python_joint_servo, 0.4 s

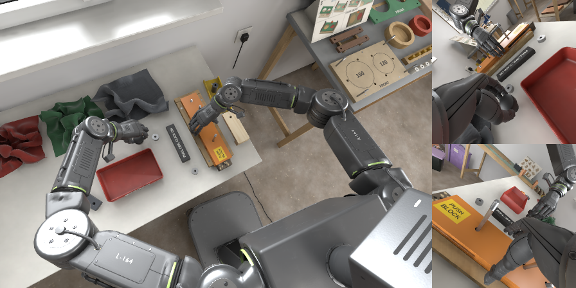R joints 70 16 -92 71 108 -56 -55, 491 44 48, -9 -2 -100, -17 99 0, 81, tips 12 -11 103, 18 87 105, 3 89 105, -11 90 102, -23 88 86. L joints 78 55 -104 73 132 -55 -86, 526 295 52, 0 -1 -100, -13 99 0, 28, tips 13 -20 104, 17 -61 105, 3 -60 105, -11 -55 102, -23 -57 92. Torso joints 789. Base. Camera 244 231 866, 20 -23 -95, -36 -92 15
right.servo_j([1.226, 0.288, -1.599, 1.247, 1.880, -0.976, -0.959])
right.gripper.move(0.081)
right.move_thumb(0.012, -0.011, 0.103)
right.move_index(0.018, 0.087, 0.105)
right.move_middle(0.003, 0.089, 0.105)
right.move_ring(-0.011, 0.090, 0.102)
right.move_little(-0.023, 0.088, 0.086)
left.servo_j([1.359, 0.968, -1.807, 1.271, 2.299, -0.964, -1.495])
left.gripper.move(0.028)
left.move_thumb(0.013, -0.020, 0.104)
left.move_index(0.017, -0.061, 0.105)
left.move_middle(0.003, -0.060, 0.105)
left.move_ring(-0.011, -0.055, 0.102)
left.move_little(-0.023, -0.057, 0.092)
torso.move(0.789)
base.move(0.000, 0.000, 0.000)

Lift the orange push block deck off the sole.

right.servo_j([1.226, 0.287, -1.599, 1.247, 1.878, -0.975, -0.957])
right.move_thumb(0.012, -0.010, 0.103)
right.move_index(0.018, 0.089, 0.104)
right.move_little(-0.024, 0.088, 0.086)
left.servo_j([1.316, 0.949, -1.796, 1.236, 2.304, -0.951, -1.530])
left.gripper.move(0.014)
left.move_thumb(0.014, -0.037, 0.099)
left.move_index(0.017, -0.051, 0.103)
left.move_middle(0.003, -0.054, 0.103)
